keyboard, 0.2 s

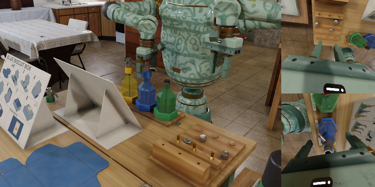R 31 391 1096, -1 100 -1, -55 -2 -83, 110. L 264 283 798, -2 100 0, -62 -1 78, 39. Base. Camera 590, 0 42 91, 100 -1 0

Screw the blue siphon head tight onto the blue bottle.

R> d1 q24
